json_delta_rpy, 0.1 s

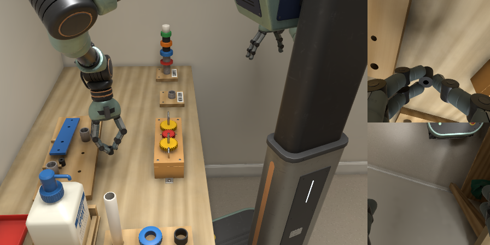R 395 -211 188, 0 0 -100, 0 100 0, 126, tips 0 -75 146, 12 74 147, -12 74 147. L 160 483 104, -26 2 -96, 2 -100 -3, 7, tips 0 12 145, 12 -12 146, -12 -13 146. Base. Camera -624 593 751, 74 -33 -59, -40 -92 1

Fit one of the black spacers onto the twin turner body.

{"left": {"position": {"x": -10.3, "y": -20.2, "z": 4.0}, "grip": 0.00, "index": {"index_x": 0.0, "index_y": -1.1, "index_z": 0.2}}}
